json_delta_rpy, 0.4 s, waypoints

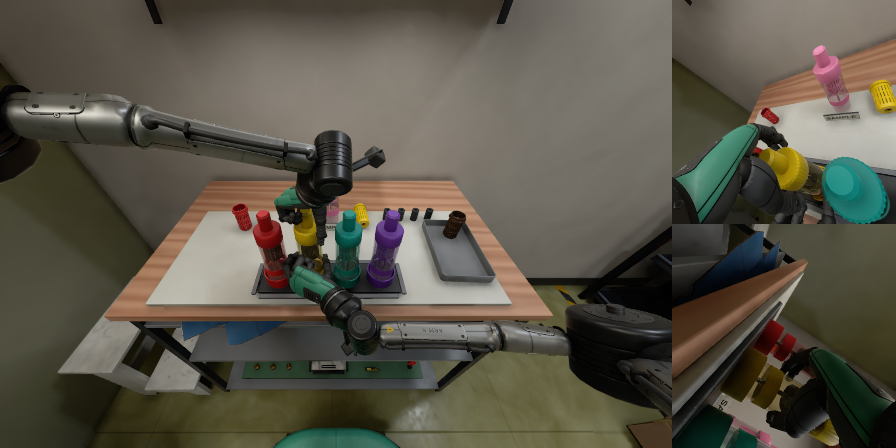R 465 61 98, 99 1 -12, -1 100 0, 50, tips 16 14 124, 24 78 125, 7 78 125, -10 43 56, -22 42 51. L 469 58 194, 0 1 -100, -78 -62 0, 70, tips 15 -4 125, 24 -89 125, 6 -89 125, -9 -39 64, -21 -39 59. Base. Head 0 38. Camera 117 0 521, 75 0 -67, 0 -100 0

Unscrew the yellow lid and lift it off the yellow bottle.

{"right": {"position": {"x": 0.2, "y": 0.2, "z": -0.4}, "rotation": {"roll": -0.1, "pitch": 0.1, "yaw": 0.0}, "grip": 0.36, "thumb": {"thumb_x": 3.7, "thumb_y": 44.9, "thumb_z": -15.1}, "index": {"index_x": -2.1, "index_y": -22.7, "index_z": -5.1}, "middle": {"middle_x": -1.0, "middle_y": -22.4, "middle_z": -7.2}, "ring": {"ring_x": -0.1, "ring_y": 0.3, "ring_z": -0.1}, "little": {"little_x": 0.7, "little_y": -0.8, "little_z": 0.4}}, "left": {"position": {"x": -1.3, "y": 1.5, "z": -0.9}, "rotation": {"roll": -0.3, "pitch": 0.2, "yaw": -51.9}, "thumb": {"thumb_x": 0.1, "thumb_y": 0.0, "thumb_z": 0.0}, "index": {"index_x": -0.1, "index_y": 0.4, "index_z": 0.0}, "middle": {"middle_x": -0.1, "middle_y": -0.4, "middle_z": 0.3}, "ring": {"ring_x": -1.0, "ring_y": -1.0, "ring_z": 1.3}, "little": {"little_x": 0.2, "little_y": 0.0, "little_z": 0.2}}}
